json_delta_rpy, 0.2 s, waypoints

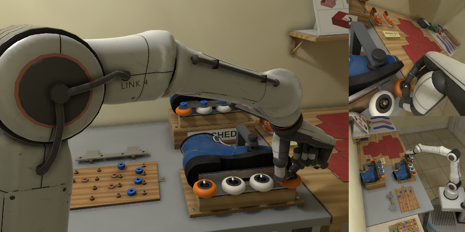R 550 -387 84, 1 -1 -100, 74 -67 1, 4, tips 24 47 156, 26 82 157, 9 64 89, -14 61 79, -31 59 72. Base. Camera -110 -239 516, 90 20 -38, 19 -98 -5

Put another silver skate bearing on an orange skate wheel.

{"arm": {"position": {"x": -0.2, "y": 1.1, "z": 1.4}, "rotation": {"roll": 0.0, "pitch": 0.2, "yaw": 0.0}, "grip": 0.00, "thumb": {"thumb_x": 0.0, "thumb_y": -1.0, "thumb_z": -1.0}, "index": {"index_x": 0.0, "index_y": 0.0, "index_z": -1.0}, "middle": {"middle_x": 0.0, "middle_y": 0.0, "middle_z": -0.1}, "ring": {"ring_x": -0.7, "ring_y": -0.4, "ring_z": -0.1}, "little": {"little_x": 0.0, "little_y": 0.0, "little_z": 1.0}}}
